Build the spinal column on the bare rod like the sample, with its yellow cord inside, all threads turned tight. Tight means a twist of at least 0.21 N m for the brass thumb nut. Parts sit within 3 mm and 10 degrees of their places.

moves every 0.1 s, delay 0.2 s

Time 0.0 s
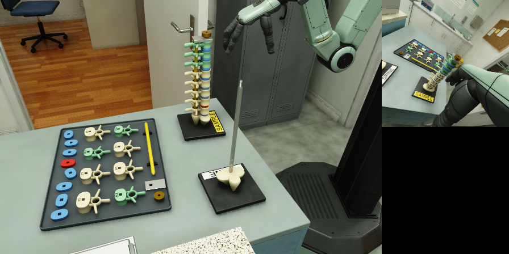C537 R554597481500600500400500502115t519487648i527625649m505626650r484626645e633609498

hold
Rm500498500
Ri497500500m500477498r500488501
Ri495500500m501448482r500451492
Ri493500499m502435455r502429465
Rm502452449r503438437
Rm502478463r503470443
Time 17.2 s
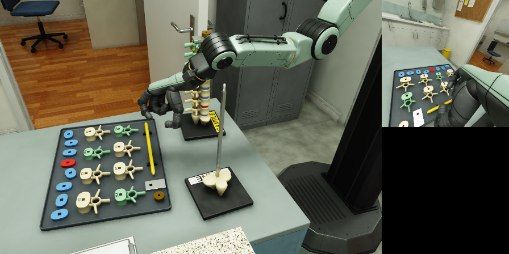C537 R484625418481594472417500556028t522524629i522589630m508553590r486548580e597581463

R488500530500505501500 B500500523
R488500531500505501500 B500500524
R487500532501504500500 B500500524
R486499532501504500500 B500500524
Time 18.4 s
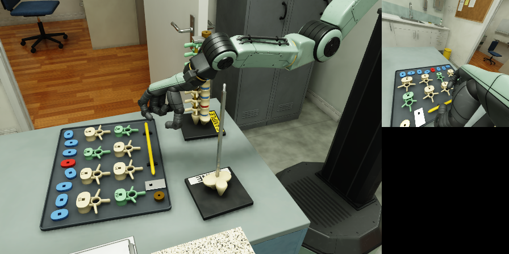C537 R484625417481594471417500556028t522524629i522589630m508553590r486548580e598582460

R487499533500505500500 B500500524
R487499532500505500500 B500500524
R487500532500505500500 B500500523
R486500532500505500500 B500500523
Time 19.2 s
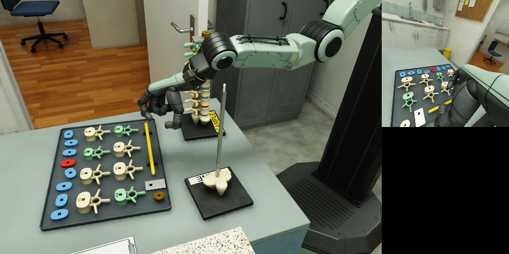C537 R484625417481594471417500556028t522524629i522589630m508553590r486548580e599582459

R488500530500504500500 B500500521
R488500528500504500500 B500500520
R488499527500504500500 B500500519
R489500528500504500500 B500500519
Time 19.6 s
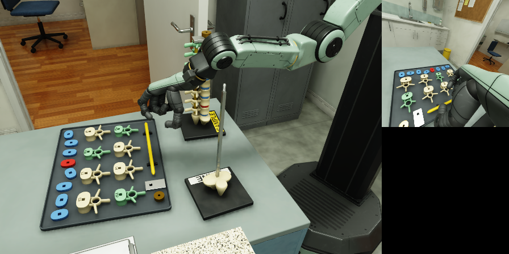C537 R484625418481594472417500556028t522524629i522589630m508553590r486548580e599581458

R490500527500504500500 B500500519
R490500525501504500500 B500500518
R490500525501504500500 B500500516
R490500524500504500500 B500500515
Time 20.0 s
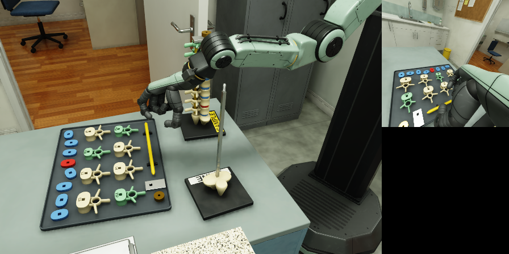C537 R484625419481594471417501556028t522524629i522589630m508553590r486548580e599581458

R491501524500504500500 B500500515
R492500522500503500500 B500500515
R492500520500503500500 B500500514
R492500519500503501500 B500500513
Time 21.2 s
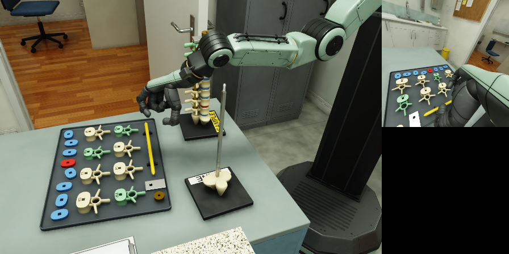C537 R482625422480594472418500558028t522524629i522589630m508553590r486548580e599580458

R497500508500501500500 B500500504
R497500506 B500500503
R498500505500501500500 B500500502
R498500505
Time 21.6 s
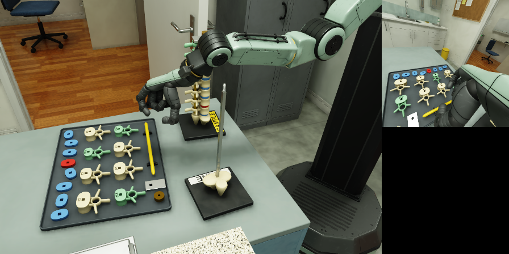C537 R482625423480594472419500558028t522524629i522589630m508553590r486548580e599580459

R498500507500501500500
R499499508 B501500500
R501499505 B502500500
R502500502 B503500500
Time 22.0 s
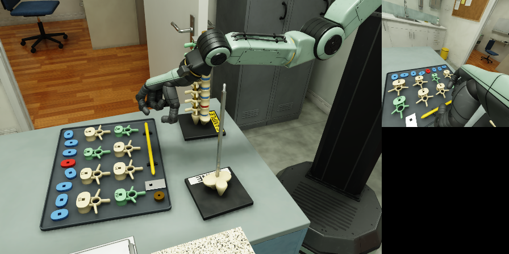C537 R481625425480594472419500559028t522524629i522589630m508553590r486548580e599580460

R503501502 B504500500
R503501504 B506500500
R504501505 B507500499
R504500505 B507500499
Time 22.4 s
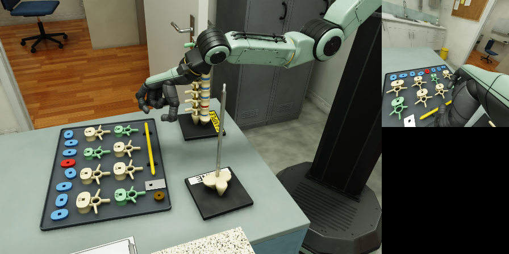C537 R481625426480594472419500559028t522524629i522589630m508553590r486548580e599581459

R505500506 B508500500
R506499508 B509500500
R507500508 B510500500
R507500508 B511500500
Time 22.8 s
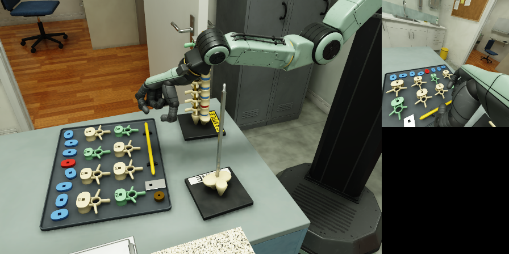C537 R481625426480594472419500559028t522524629i522589630m508553590r486548580e599584458

R507501509 B511500500
R507500510 B512500500
R508500510 B513500500
R509500510 B514500500
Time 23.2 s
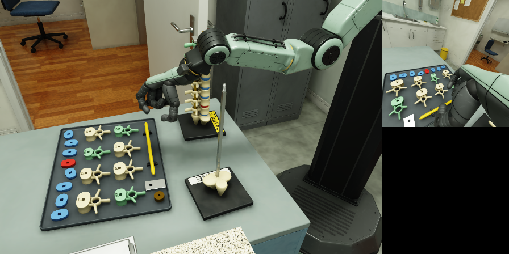C537 R481625426480594472419500559028t522524629i522589630m508553590r486548580e599588457

R509500511 B514500500
R509501512 B514500500
R510500513 B515500500
R510500513 B516500500
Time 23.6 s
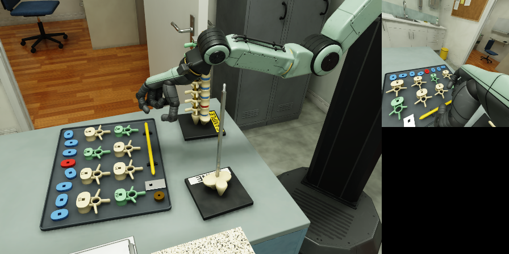C537 R481625426480594472419500559028t522524629i522589630m508553590r486548580e599592455

R510500512 B516500500
R510501512 B516500500
R510500513 B516500499
R511500513 B517500499
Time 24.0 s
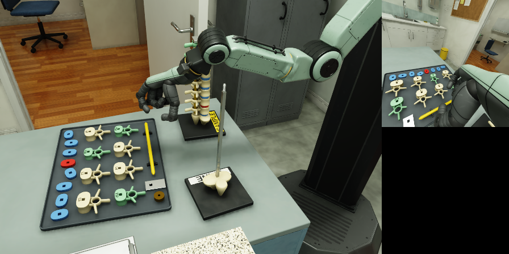C537 R481625426480594472419500559028t522524629i522589630m508553590r486548580e599595453

R511499513 B517500500
R510500513 B517500500
R510500513 B516500500
R511501513 B516500500
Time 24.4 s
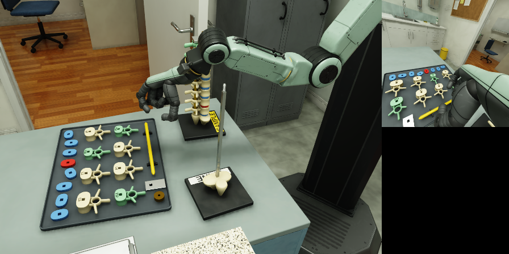C537 R481625427480594472419500559028t522524629i522589630m508553590r486548580e599599450

R511500513 B516500500
R510500513 B516500500
R509500512 B516500500
R510500512 B516500500
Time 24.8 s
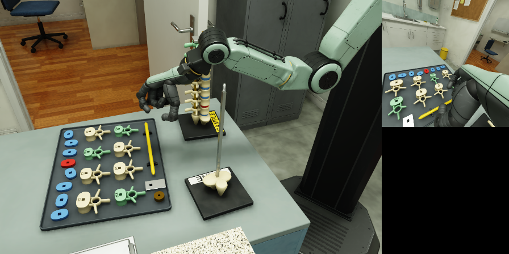C537 R481625427480594472419500559028t522524629i522589630m508553590r486548580e599602447

R510500512 B515500500
R509500511 B515500500
R509500511 B514500500
R508500511 B513500499
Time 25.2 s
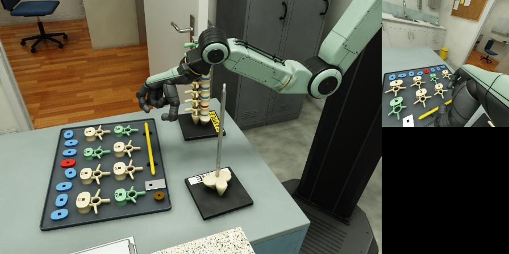C537 R481625427480594472419500559028t522524629i522589630m508553590r486548580e598603445

R508500510 B513500499
R508500510 B512500500
R507500509 B511500500
R507500508 B511500500
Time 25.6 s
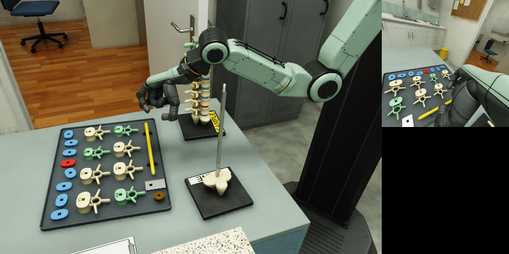C537 R481625427480594472419500559028t522524629i522589630m508553590r486548580e598605442

R507500507 B510500500
R506500507 B509500500
R505500507 B508500500
R504500506 B507500500
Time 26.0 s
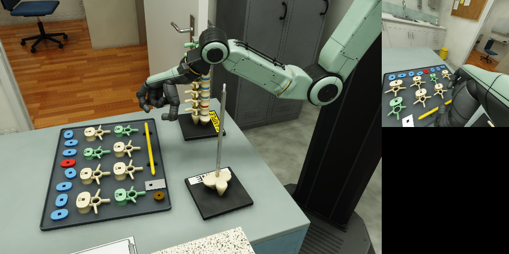C537 R481625427480594472419500559028t522524629i522589630m508553590r486548580e598607440

R504500504 B506500500
R503500503 B505500500
R502500503 B504500500
R502499503
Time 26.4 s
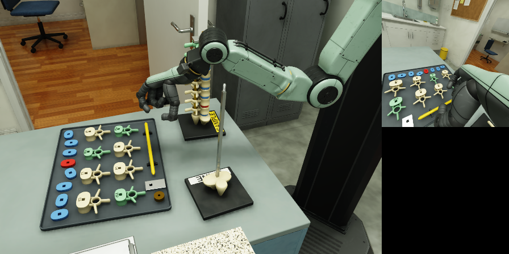C537 R481625427480594472419500559028t522524629i522589630m508553590r486548580e598607439

B502500500
hold
R500500500
hold
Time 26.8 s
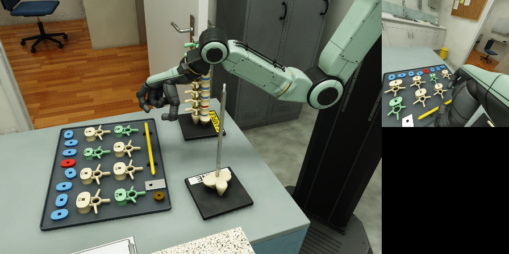C537 R481625427480594472419500559028t522524629i522589630m508553590r486548580e598607438

hold
hold
R500500499
R500500498 B500500498
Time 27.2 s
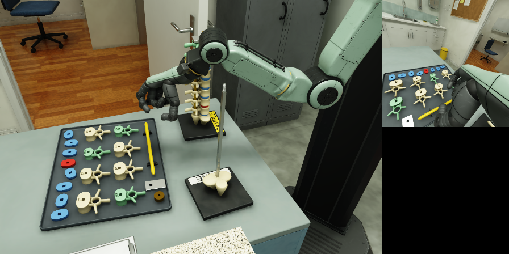C537 R481625427480594472419500559028t522524629i522589630m508553590r486548580e598607438

R501500498 B500500496
R501500498500499500500 B501500495
R501500497 B501500493
R501500495500499500500 B501500492
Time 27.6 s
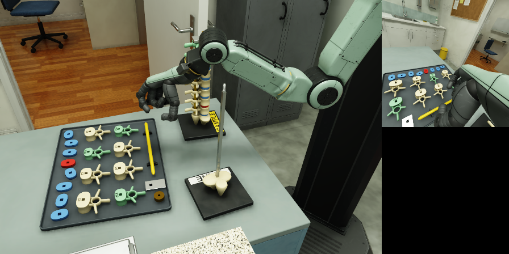C537 R481625427480594472420500560028t522524629i522589630m508553590r486548580e598607438

R502500493500499500500 B500500490
R503500492500498500500 B501500489
R503500491500498500500 B501500488
R502500489500498500500 B501500487
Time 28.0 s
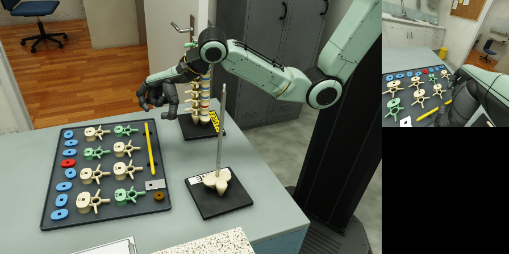C537 R481625429480594473420500560028t522524629i522589630m508553590r486548580e597608438

R503500487500498500500 B501500485
R504500486500497500500 B501500484
R504500485500497500500 B501500483
R504500484499497500500 B502500482
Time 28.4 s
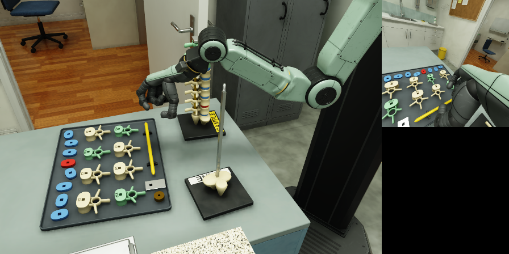C537 R480625430479594473421500561028t522524629i522589630m508553590r486548580e597608439

R504500482499496500500 B502500481
R504500481500496500500 B502500480
R505499480500496500500 B502500479
R505499479500496500500 B502500478
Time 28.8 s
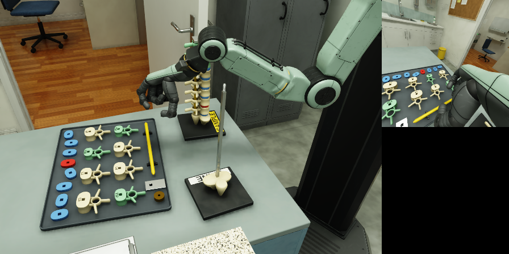C537 R480625432479594473421500561028t522524629i522589630m508553590r486548580e597608440

R505500479500496500500 B501500478
R505500478500496500500 B501500477
R505500476500496500500 B502500477
R505500476499495500500 B502500477
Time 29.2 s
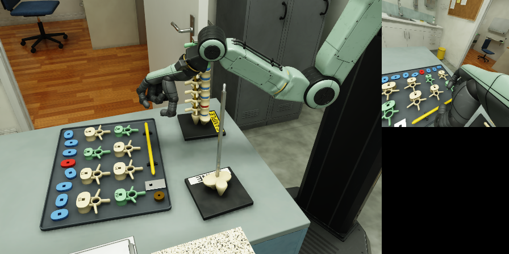C537 R480625433479594473421500562028t522524629i522589630m508553590r486548580e597608440

R505500475499495500500 B502500476
R506500476500495500500 B502500476
R506500476500495499500 B502500476
R506500475500495499500 B502500476
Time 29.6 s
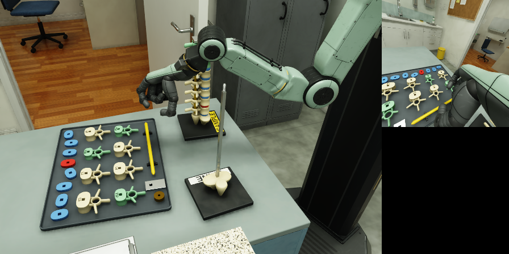C537 R480625433478594473422500562028t522524629i522589630m508553590r486548580e596609441

R506500475500495500500 B502500476
R506500475499495500500 B502500477
R505500475499495500500 B502500478
R505500475500496500500 B502500478
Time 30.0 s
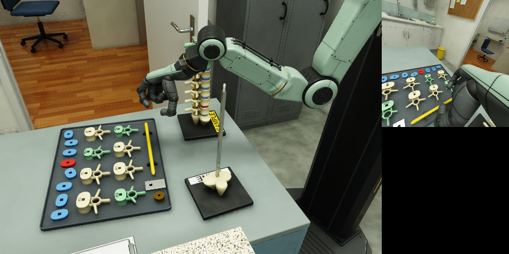C537 R480625433479594474422500562028t522524629i522589630m508553590r486548580e596609442

R505500475500496500500 B501500478
R505500477500495500500 B501500478
R505500478499495500500 B502500480
R505500478499496500500 B502500481
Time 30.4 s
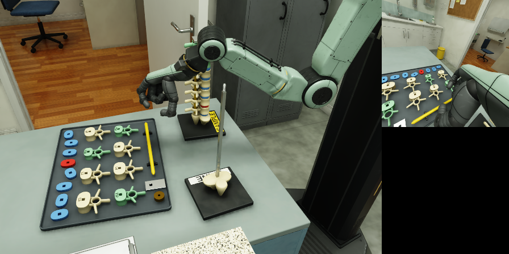C537 R480625433479594474422500562028t522524629i522589630m508553590r486548580e596610442

R504500478500496500500 B501500481
R504500479500496500500 B501500482
R505500480500496500500 B502500484
R505500481500496500500 B502500485
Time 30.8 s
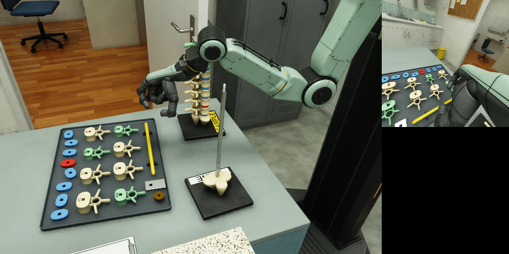C537 R480625432479594473421500562028t522524629i522589630m508553590r486548580e596610443

R503500482499496500500 B501500486
R503499484499497500500 B501500487
R504499486500497500500 B501500489
R503500487 B501500490
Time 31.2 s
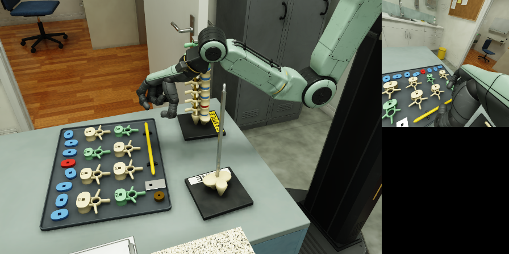C537 R480625431479594473421500561028t522524629i522589630m508553590r486548580e596610443

R502500487500498500500 B500500491
R502500489500498500500 B500500493
R502500491500498500500 B501500495
R502500493499498500500 B501500496
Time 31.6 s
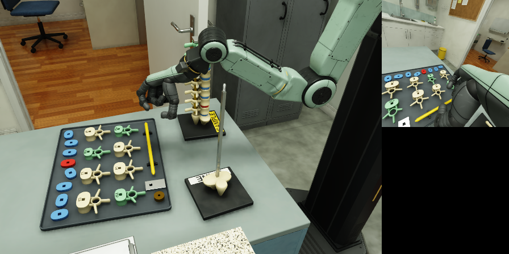C537 R481625429479594473421500561028t522524629i522589630m508553590r486548580e596610443

R501500494
R500500495500499500500 B500500499
R501499496
R501500498
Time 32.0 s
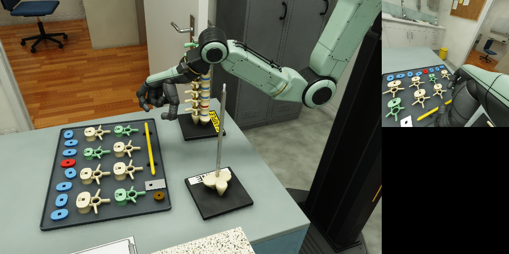C537 R481625428480594472420500560028t522524629i522589630m508553590r486548580e596610443

R500500498
hold
R500500500
hold
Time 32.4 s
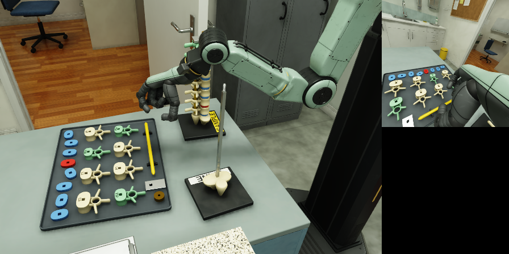C537 R481625427480594472420500559028t522524629i522589630m508553590r486548580e596610443

hold
hold
R490499498499502500500i500499500
R478498496499504501500
R467498493499506502500
